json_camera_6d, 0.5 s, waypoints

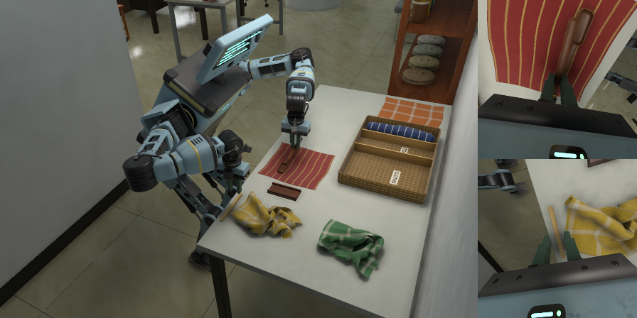R -14 109 1441, 7 79 60, 88 23 -41, 26. L 239 -55 1646, 7 80 60, -90 -20 38, 13. Base. Camera 1825, -7 -80 -60
{"right": {"position": [-0.014, 0.109, 1.441], "rotation": [0.468, -0.561, 0.683, 0.881, 0.234, -0.412], "gripper": 0.026}, "left": {"position": [0.239, -0.055, 1.646], "rotation": [-0.423, 0.567, -0.707, -0.903, -0.204, 0.378], "gripper": 0.013}, "base": [0.000, 0.000, 0.000]}

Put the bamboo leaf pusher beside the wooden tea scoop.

{"right": {"position": [-0.026, 0.145, 1.448], "rotation": [0.458, -0.555, 0.694, 0.886, 0.227, -0.404], "gripper": 0.026}, "left": {"position": [0.231, -0.021, 1.644], "rotation": [-0.413, 0.567, -0.713, -0.908, -0.196, 0.370], "gripper": 0.009}, "base": [0.000, 0.001, 0.000]}
